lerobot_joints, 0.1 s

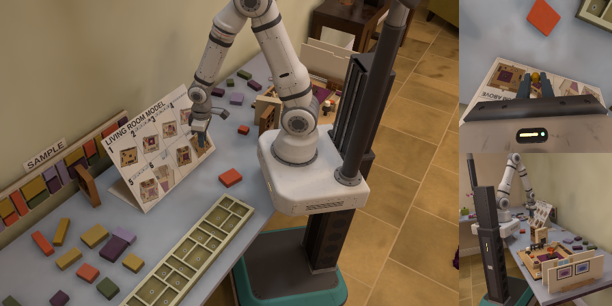R joints 24 20 140 1 20 -4, 365 -135 129, 0 1 -100, 36 93 1, 18. Torso joints 572. Base. Camera 475 976 1102, -14 -72 -68, -98 17 1
{"j1.pos": 24.2, "j2.pos": 20.0, "j3.pos": 139.9, "j4.pos": 1.2, "j5.pos": 20.4, "j6.pos": -4.0, "grip.pos": 17, "t1.pos": 571.9, "forward.pos": 0.0, "left.pos": 0.0, "turn_left.pos": 0.0}

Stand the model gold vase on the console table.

{"j1.pos": 35.0, "j2.pos": 19.1, "j3.pos": 139.7, "j4.pos": -0.2, "j5.pos": 21.3, "j6.pos": -4.5, "grip.pos": 14, "t1.pos": 571.9, "forward.pos": -0.1, "left.pos": 0.0, "turn_left.pos": 0.0}
